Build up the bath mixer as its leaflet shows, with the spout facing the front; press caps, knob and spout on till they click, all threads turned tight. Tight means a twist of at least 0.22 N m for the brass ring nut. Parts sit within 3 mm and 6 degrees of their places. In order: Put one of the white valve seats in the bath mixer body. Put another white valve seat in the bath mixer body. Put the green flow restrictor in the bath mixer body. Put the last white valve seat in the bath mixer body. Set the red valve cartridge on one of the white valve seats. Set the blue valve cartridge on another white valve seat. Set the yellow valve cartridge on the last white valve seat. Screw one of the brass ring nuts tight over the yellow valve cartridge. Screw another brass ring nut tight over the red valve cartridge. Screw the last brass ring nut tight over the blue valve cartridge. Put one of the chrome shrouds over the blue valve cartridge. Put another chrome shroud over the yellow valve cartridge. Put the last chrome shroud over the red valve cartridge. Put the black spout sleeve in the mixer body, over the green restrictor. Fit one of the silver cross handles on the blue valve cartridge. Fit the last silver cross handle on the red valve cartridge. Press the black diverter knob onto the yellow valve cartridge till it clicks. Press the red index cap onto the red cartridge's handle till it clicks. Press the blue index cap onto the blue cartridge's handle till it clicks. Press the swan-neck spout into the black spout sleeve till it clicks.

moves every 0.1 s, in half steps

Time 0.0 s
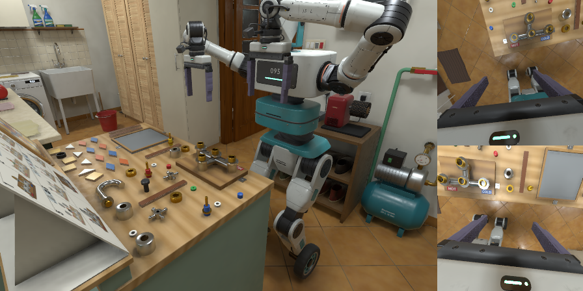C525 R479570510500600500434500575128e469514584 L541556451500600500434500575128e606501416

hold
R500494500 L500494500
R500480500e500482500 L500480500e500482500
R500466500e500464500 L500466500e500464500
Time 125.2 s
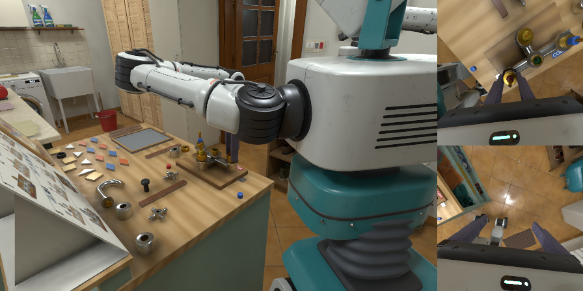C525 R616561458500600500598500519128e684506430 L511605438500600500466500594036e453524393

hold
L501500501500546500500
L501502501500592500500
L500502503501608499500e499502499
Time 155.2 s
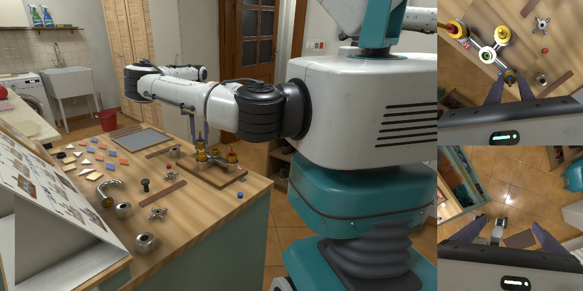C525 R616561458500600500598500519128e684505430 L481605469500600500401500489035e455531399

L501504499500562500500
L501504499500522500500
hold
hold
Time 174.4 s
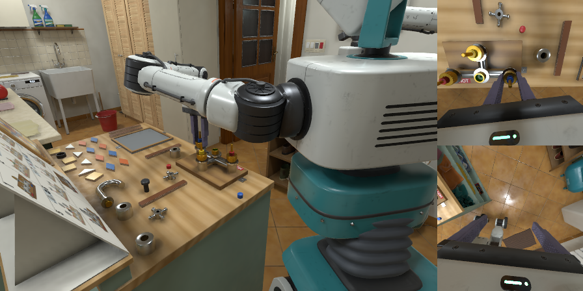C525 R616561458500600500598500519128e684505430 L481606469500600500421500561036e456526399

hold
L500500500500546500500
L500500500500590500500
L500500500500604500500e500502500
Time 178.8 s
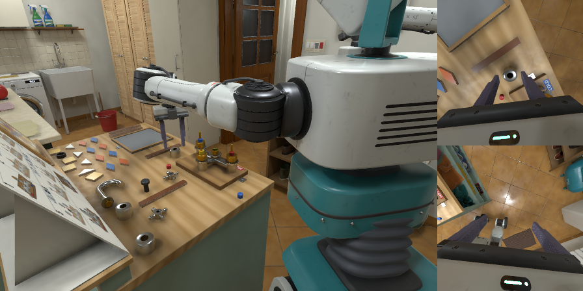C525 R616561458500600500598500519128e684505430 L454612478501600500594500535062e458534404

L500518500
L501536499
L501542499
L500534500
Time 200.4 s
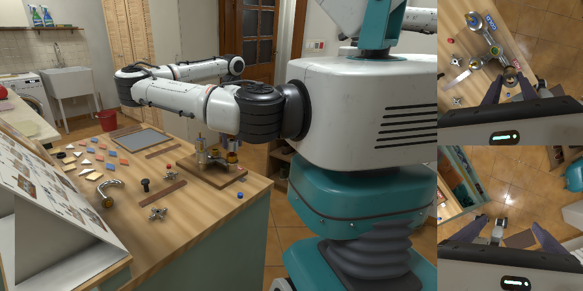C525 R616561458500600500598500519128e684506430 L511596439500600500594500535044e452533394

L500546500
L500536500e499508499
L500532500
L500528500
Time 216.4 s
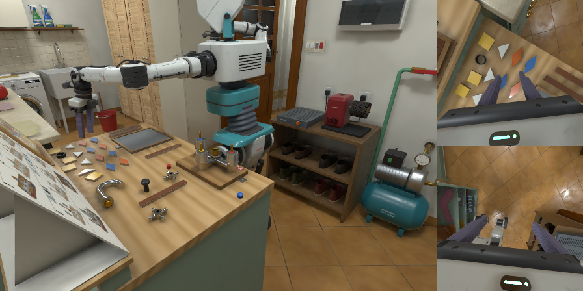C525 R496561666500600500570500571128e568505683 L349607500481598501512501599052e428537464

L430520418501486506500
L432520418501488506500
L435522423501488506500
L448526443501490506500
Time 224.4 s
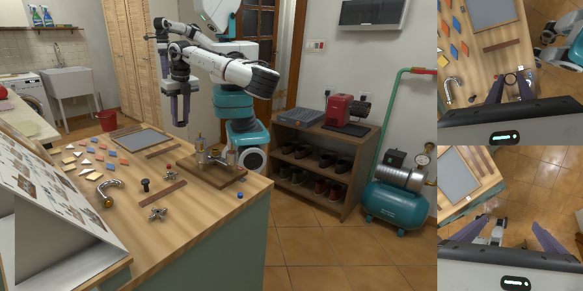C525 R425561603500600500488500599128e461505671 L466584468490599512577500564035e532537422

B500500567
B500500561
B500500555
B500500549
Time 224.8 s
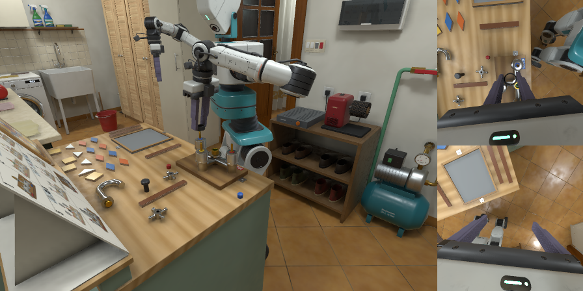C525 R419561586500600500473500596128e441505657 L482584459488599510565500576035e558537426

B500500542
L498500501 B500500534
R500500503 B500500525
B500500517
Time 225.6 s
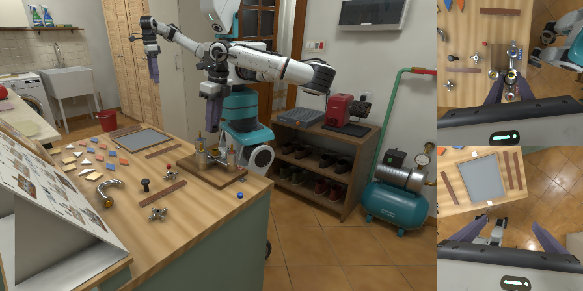C525 R417561573500600500461500592128e430505646 L494584455487599509556500583035e573537430

hold
L500518500
L503538501
L504554499
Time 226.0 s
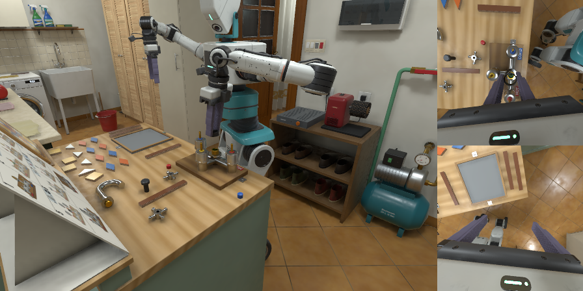C525 R417561573500600500461500592128e430505646 L495590455487599509556500583035e574537431

L503558501
L502552499500498500500
L502540499
L500524500
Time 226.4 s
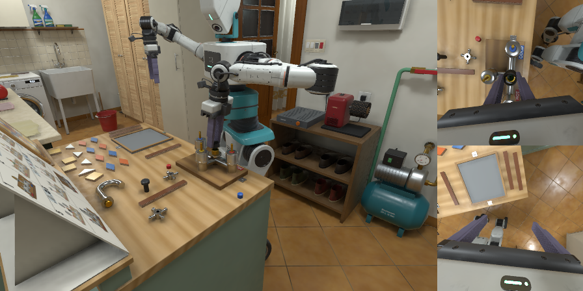C525 R417561573500600500461500592128e430505646 L495600455487599509555499584035e577537432

L500510500
L500504500
hold
L500500500
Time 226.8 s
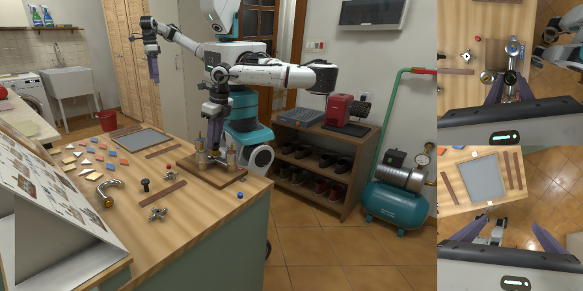C525 R417561573500600500461500592128e430505646 L495601454487599509555500584035e577537432

hold
hold
L498504501
L498506501
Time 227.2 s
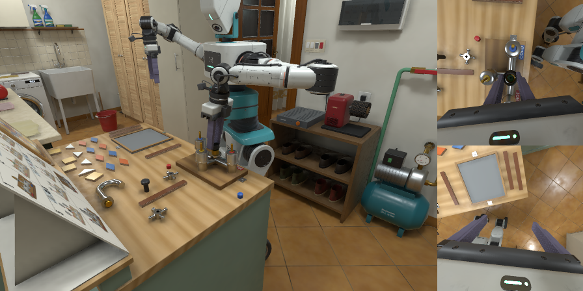C525 R417561573500600500461500592128e430505646 L495602455487599509555500584035e577537432

L498508501
L500508500
L502506499
L503504498
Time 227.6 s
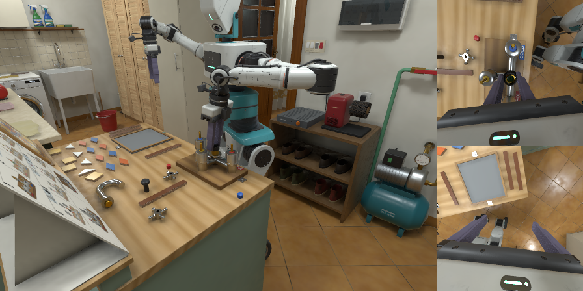C525 R417561573500600500461500592128e430505646 L495603455487599509555500584035e577537432

L503502498
L503502498
L503502501503500505500
L500504500507500510500
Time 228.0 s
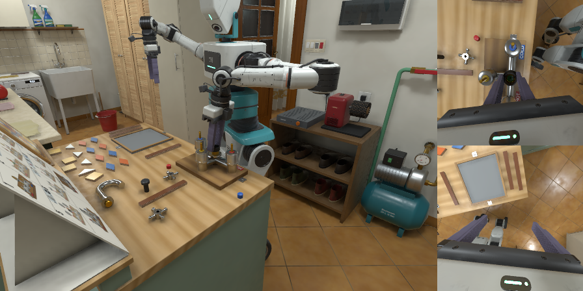C525 R417561573500600500461500592128e430505646 L495603454484598511555500584035e579536434

L500502500506500508500
hold
hold
L500510500501500502500
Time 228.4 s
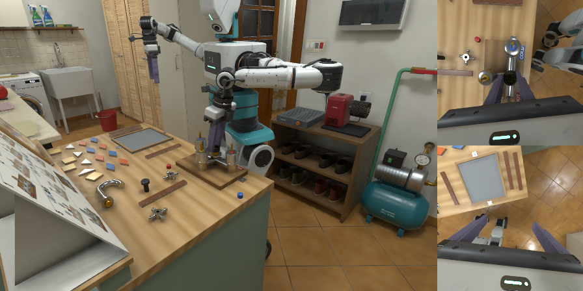C525 R417561573500600500461500592128e430505646 L495604454482598512555500584035e582536435

L500518500501500504500
L500514500
hold
hold
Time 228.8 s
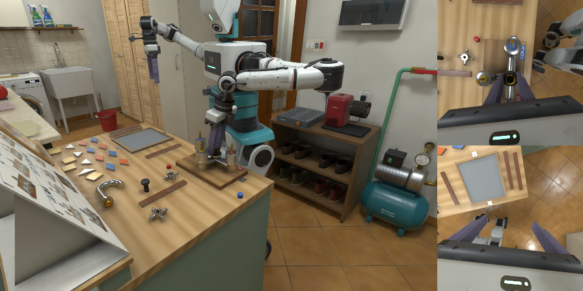C525 R417561573500600500461500592128e430505646 L495606455480597513555500584035e583536436

hold
L500500500500500500511
hold
hold
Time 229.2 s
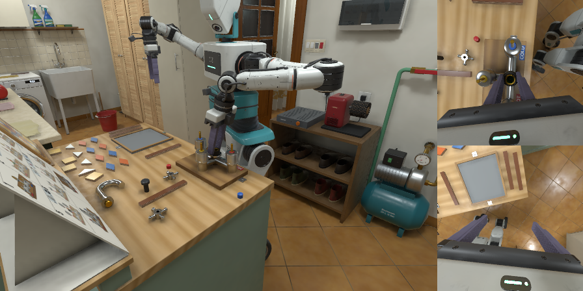C525 R417561573500600500461500592128e430505646 L495606455480597513555500584035e583536436

hold
hold
hold
hold
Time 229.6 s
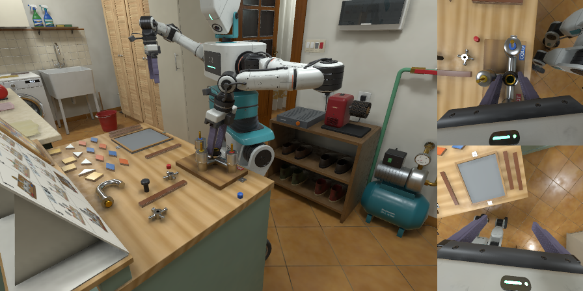C525 R417561573500600500461500592128e430505646 L495606455480597513555500584046e583536436

hold
L500472500
L499442498
L496418498502502499500e490510492
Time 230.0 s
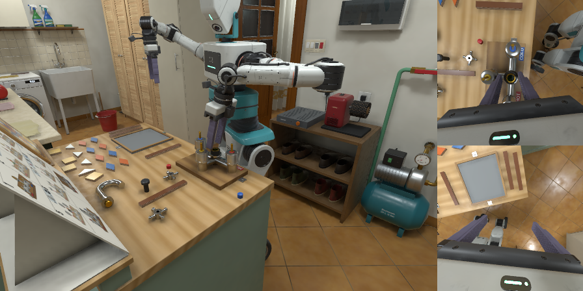C525 R417561573500600500461500592128e430505646 L495598454480597513555500584046e583536436

L487412495501504497528e469510480
L459438479496512493500
L432474464492518491500
L416510458489522488500
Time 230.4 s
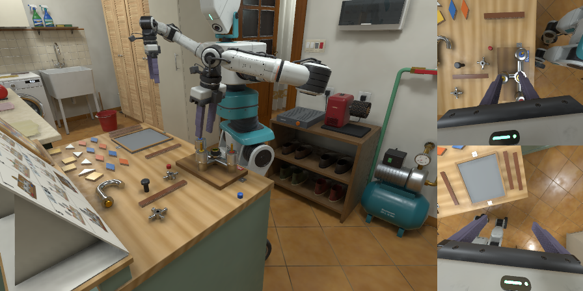C525 R417561573500600500461500592128e430505646 L487587450485598511561501579046e569536429

L414530454488524489500
L415538456488524489500
L417540455488522489500
L418546457489520491500
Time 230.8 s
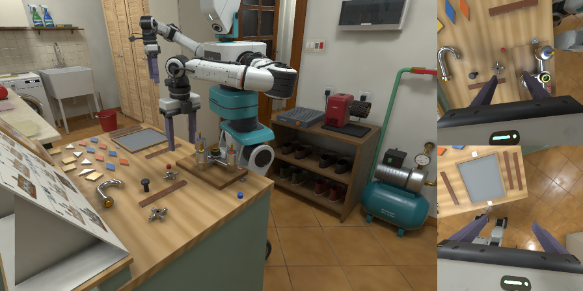C525 R417561573500600500461500592128e430505646 L466595439497600505576500565074e544537422

L428552462490520492500e417508498
L453562474492514496500e446508502
L476568485494506499500
L490566492
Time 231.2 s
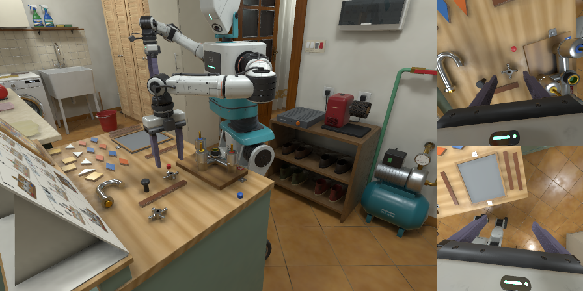C525 R417561573500600500461500592128e430505646 L457609434501600501581499559074e531540423

L498556497
L500536500
L500516500
L500504500
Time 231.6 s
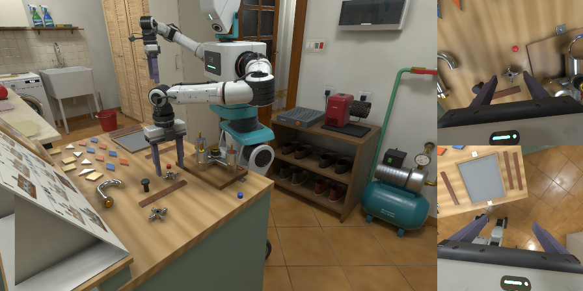C525 R417561573500600500461500592128e430505646 L457616434500600500581499559074e530542423

hold
hold
L500514500
L500526500500498500500
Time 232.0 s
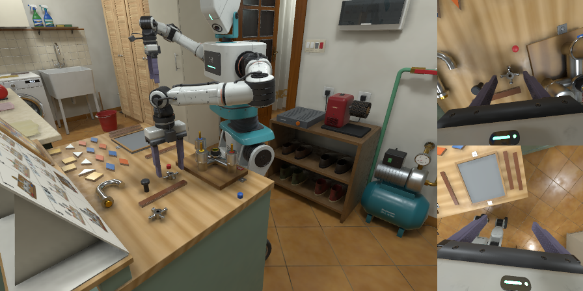C525 R417561573500600500461500592128e430505646 L457617434500600500581500559074e531543423

L500530500
L500526500
L500516500
hold
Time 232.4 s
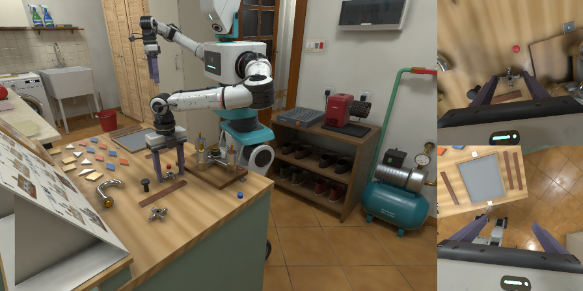C525 R417561573500600500461500592128e430505646 L457622434500600500580500560074e530544423

hold
L500500500498498501479
hold
L500500500500500500500
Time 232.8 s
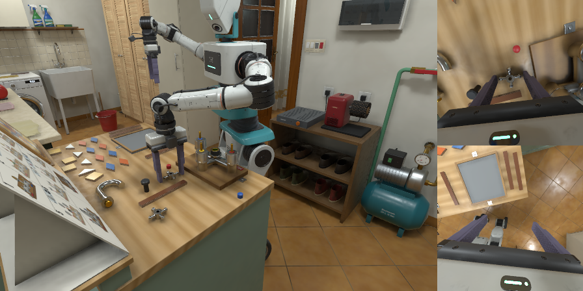C525 R417561573500600500461500592128e430505646 L457622434500600500580500560074e530544423

hold
hold
hold
hold
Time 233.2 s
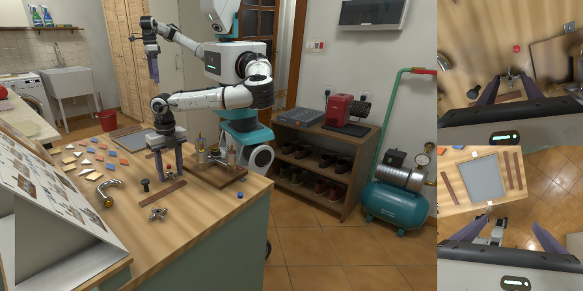C525 R417561573500600500461500592128e430505646 L457622434500600500580500560059e530544423

hold
L500474500500500500490
L502446503
L511428517500498500500
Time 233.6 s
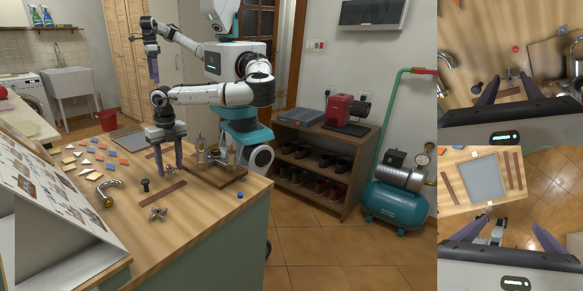C525 R417561573500600500461500592128e430505646 L457615435500600500580500560059e531543423

L522422533500496500500
L535428549500494500500
L546438561502494499500e524476496
L549442566501494497500
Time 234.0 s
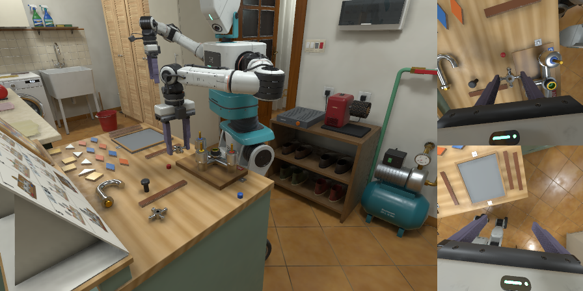C525 R417561573500600500461500592128e430505646 L465599446499600499577501563059e536538422

L550444567501492497500
L549444569502492499500
L549444569503492498500
L549446569503492498500
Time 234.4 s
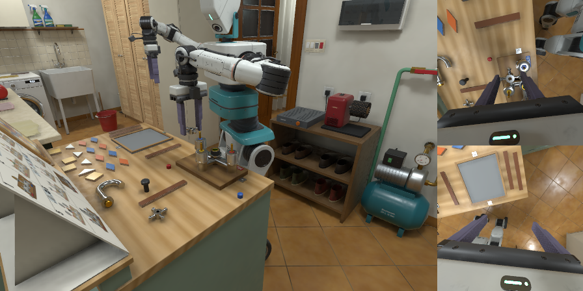C525 R417561573500600500461500592128e430505646 L476587461499600499573501568059e539535422

L545454564502492499500
L532488544
L515524522
L504528507
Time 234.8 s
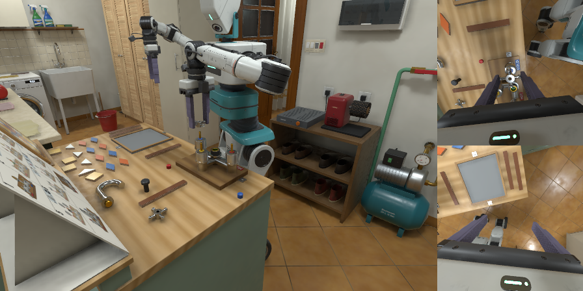C525 R417561573500600500461500592128e430505646 L482587469500600500571500570059e539534422

L501514502
L501504502
hold
hold
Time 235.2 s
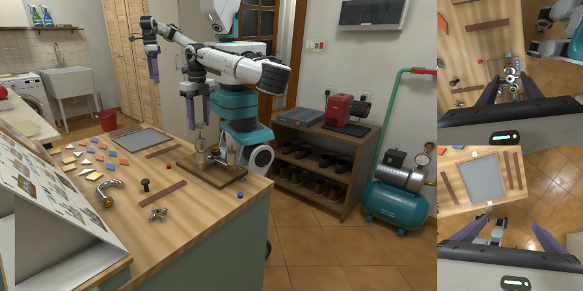C525 R417561573500600500461500592128e430505646 L482588469500600500571500570059e539534422

L500508500
L500518500
L500528500
L500534500500498500500
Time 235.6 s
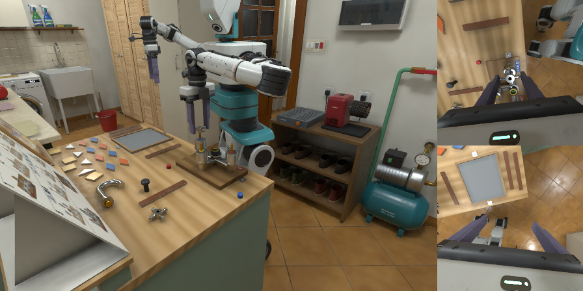C525 R417561573500600500461500592128e430505646 L482592469500600500571500570059e540535422

L500536500
L498532501500500500500
L501520502
hold
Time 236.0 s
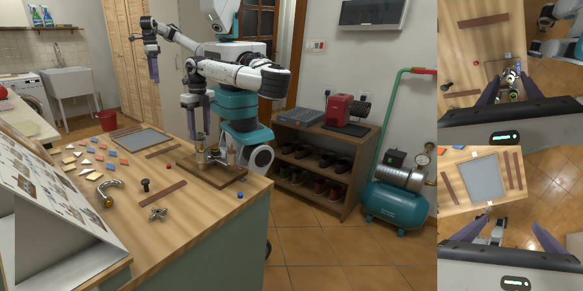C525 R417561573500600500461500592128e430505646 L482598469500600500571500570059e540537422

hold
hold
L500500500500500500511
hold
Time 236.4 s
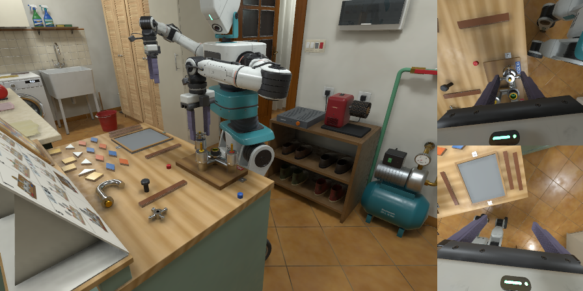C525 R417561573500600500461500592128e430505646 L482598469500600500571500570059e540537422

hold
hold
hold
hold
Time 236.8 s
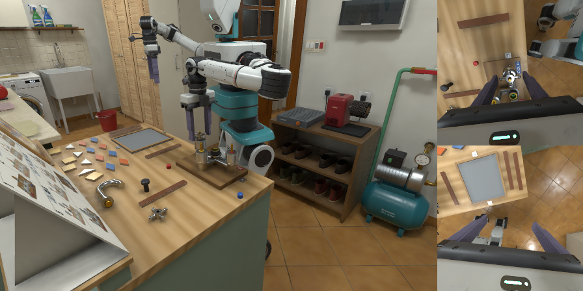C525 R417561573500600500461500592128e430505646 L482598469500600500571500570070e540538422

L500472500e497486502
L499442498e494476502
L497420492e494470502
L494418480500500500504e492478503
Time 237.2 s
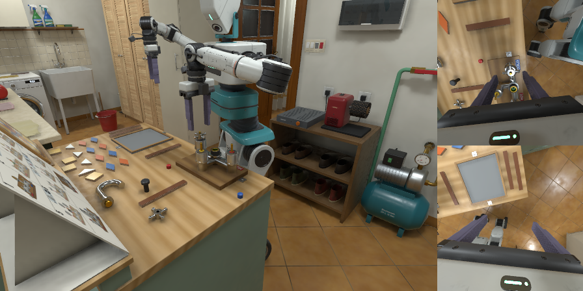C525 R417561573500600500461500592128e430506646 L481585467500600500571501570070e540533422

L484448448e508490502
L476490417
L474520404
L474532404
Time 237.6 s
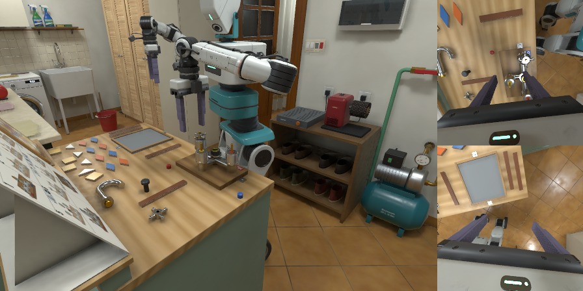C525 R417561573500600500461500592128e430505646 L476583450500600501571500570074e543533423

L471536404
L471538404
L471538404497498499500
L471538404
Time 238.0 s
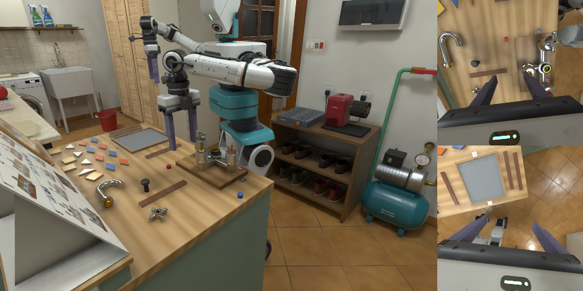C525 R417561573500600500461500592128e430505646 L470591430501600501570499571074e544536422

L471538404
L473538403498500501500
L473538403
L471538404e463504499
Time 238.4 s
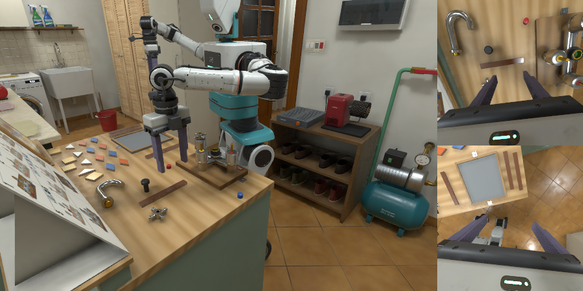C525 R417561573500600500461500592128e430505646 L464599409501600501570499571074e538538422

L468536403e453502502
L470536402e446508505
L473542407e438512508
L475544416e430512511
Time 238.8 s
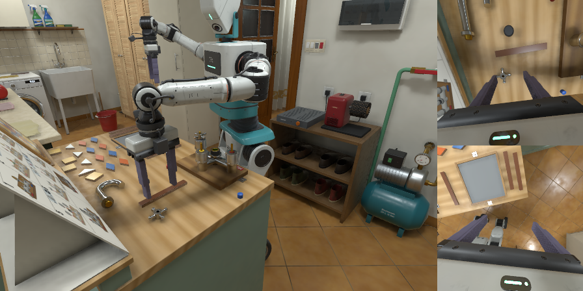C525 R417561573500600500461500592128e430505646 L459605391501600501570499571074e526539423

L482550445
L492550477
L500536493
L501518497
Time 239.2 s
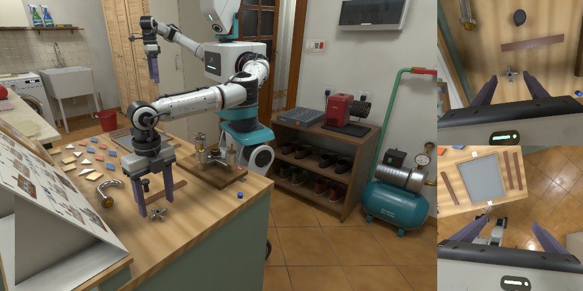C525 R417561573500600500461500592128e430506646 L457615383500600500570499571074e519543425

L499506498498498501500
hold
hold
L500514500
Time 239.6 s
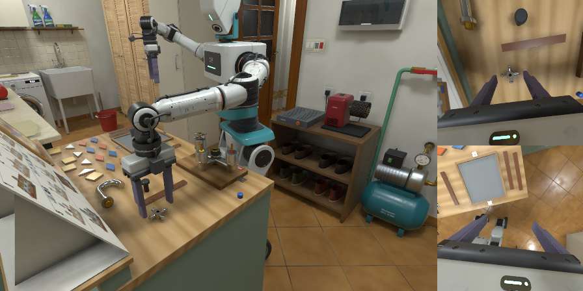C525 R417561573500600500461500592128e430506646 L457616383500600500570500572074e519543425

L500528500
L498532501
L497526499
L500514500
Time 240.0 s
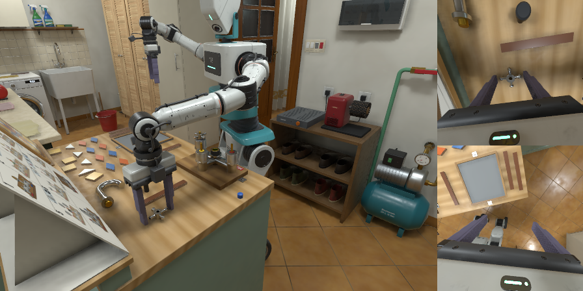C525 R417561573500600500461500592128e430506646 L456622383500600500570500572074e518545425

L502504499
hold
L500500500500498500479
hold
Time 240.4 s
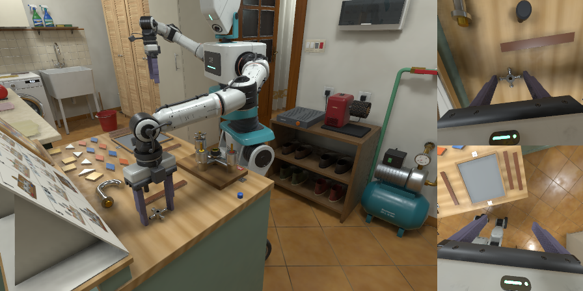C525 R417561573500600500461500592128e430506646 L457622383500600500569500572074e518546425

hold
hold
hold
hold
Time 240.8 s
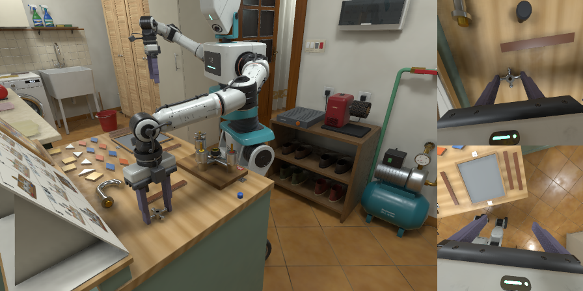C525 R417561573500600500461500592128e430506646 L457622383500600500569500572059e518546425

hold
L500500500500500500490
hold
hold
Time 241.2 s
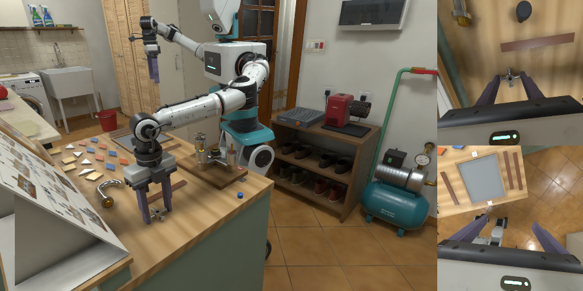C525 R417561573500600500461500592128e430506646 L457622383500600500569500572059e518546425

L506476506
L514454514
L536450536500502500500
L557458556
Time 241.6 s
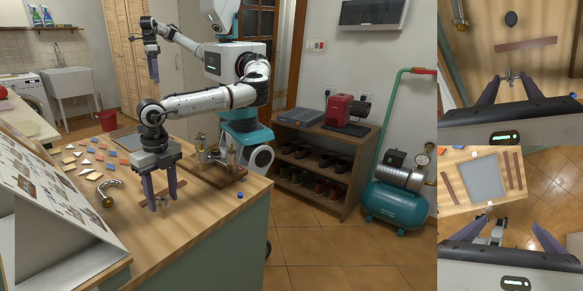C525 R417561573500600500461500592128e430506646 L460615387500600499570501572059e526543423

L565460565
L567460568e590478497
L567460568
L569462570
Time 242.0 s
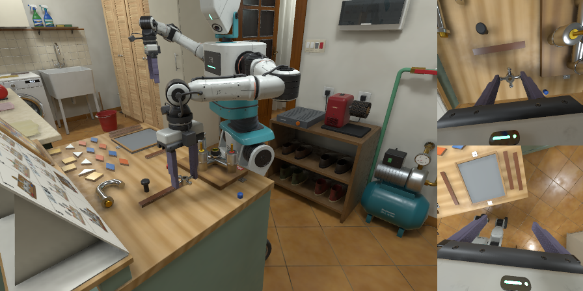C525 R417561573500600500461500592128e430505646 L477605403500600499570501572059e547539423

L567462568503502498500
L567460568
L567460568
L567462568
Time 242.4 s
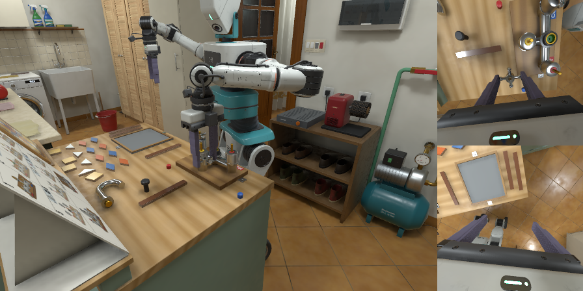C525 R417561573500600500461500592128e430505646 L489597416500600499570501571059e564537426

L567460568
L566460569502502499500
L565462567
L561466562e552506527
